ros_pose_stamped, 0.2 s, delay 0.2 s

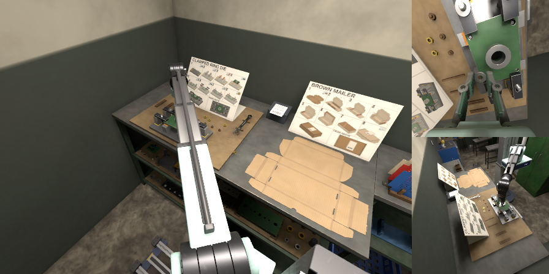R 628 -564 141, -1 0 -100, 26 96 0, 23. Base. Camera 1 102 792, 41 -59 -70, -83 -56 0
pose: {position: {x: 0.6278, y: -0.5638, z: 0.1411}, orientation: {x: -0.134, y: -0.991, z: 0.000, w: 0.003}}
gripper: {position: 0.0231}
base: {forward: 0.0000, left: 0.0000, turn_left: 0.000}

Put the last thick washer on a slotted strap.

pose: {position: {x: 0.6983, y: -0.4896, z: 0.1444}, orientation: {x: -0.134, y: -0.991, z: -0.001, w: 0.001}}
gripper: {position: 0.0150}
base: {forward: 0.0002, left: 0.0000, turn_left: 0.000}
